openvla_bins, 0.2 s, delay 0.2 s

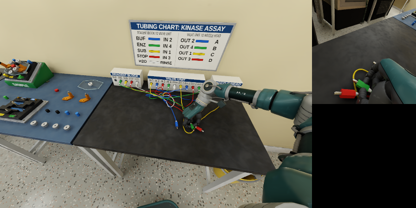R 188 124 611, 13 86 49, -97 20 -10, 1, tips 19 35 105, 19 56 108, 6 45 62, -10 42 56, -22 41 51. Base. Head -12 46. Camera 525, 0 -69 -72

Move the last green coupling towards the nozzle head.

134 108 119 127 116 113 0 128 128 128 128 128 128 128 128 128 128 128 128 128 128 128 128 128 128 128 128
